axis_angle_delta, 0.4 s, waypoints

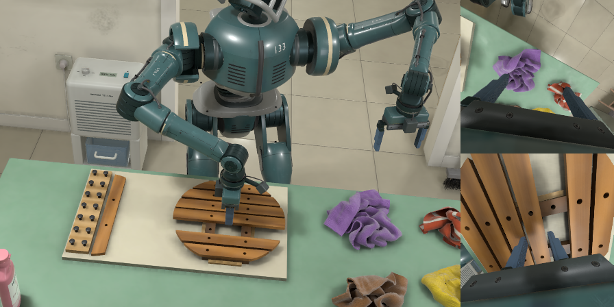R 476 -133 836, 0 0 -100, 97 -25 0, 41. L 438 338 1018, 0 0 -100, 0 100 0, 110. Base. Camera 1766 -457 2218, -73 18 -66, 18 98 6

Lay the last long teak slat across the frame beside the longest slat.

right position: -0.9 -4.1 1.2; rotation: 0.00 -0.01 1.00 12.6
left position: 0.0 0.0 0.0
base: 0.0 0.0 0.0
